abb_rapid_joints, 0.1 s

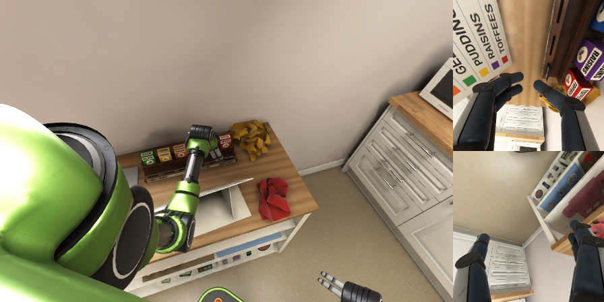R joints -3 -26 118 -32 -80 -77, 368 -240 122, 32 17 -93, -1 98 18, 126, tips 0 -75 146, 12 74 147, -12 74 147. L joints 23 13 86 1 -58 -153, 599 397 160, 18 -25 -95, 72 69 -4, 16, tips 0 17 145, 12 -16 146, -12 -16 147. Torso joints 837. Base. Head 32 52. Camera 96 41 975, 52 33 -79, 53 -85 0
T_ROB_R: MoveAbsJ [-3.2,-25.7,118.5,-31.6,-79.6,-76.9], vmax, fine, tool0;
T_ROB_R: g_MoveTo 126.1;
T_ROB_R: Set_thumb [0.0,-74.9,145.6];
T_ROB_R: Set_index [11.5,73.6,146.7];
T_ROB_R: Set_middle [-11.5,73.6,146.7];
T_ROB_L: MoveAbsJ [23.3,12.6,86.2,0.7,-57.8,-152.8], vmax, fine, tool0;
T_ROB_L: g_MoveTo 16.2;
T_ROB_L: Set_thumb [0.0,16.9,144.9];
T_ROB_L: Set_index [11.5,-16.4,146.4];
T_ROB_L: Set_middle [-11.5,-16.5,146.6];
Set_torso [836.6];
Set_base [0.0,0.0,0.0];
Set_head [32.0,52.0];

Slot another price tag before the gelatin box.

T_ROB_R: MoveAbsJ [-3.2,-25.6,118.4,-31.7,-79.7,-76.9], vmax, fine, tool0;
T_ROB_L: MoveAbsJ [27.4,5.8,98.2,6.0,-63.1,-157.7], vmax, fine, tool0;
T_ROB_L: g_MoveTo 17.0;
T_ROB_L: Set_thumb [0.0,17.9,145.0];
T_ROB_L: Set_index [11.5,-16.1,146.4];
T_ROB_L: Set_middle [-11.5,-16.6,146.5];
Set_base [-0.2,0.1,0.0];
Set_head [31.9,52.0];
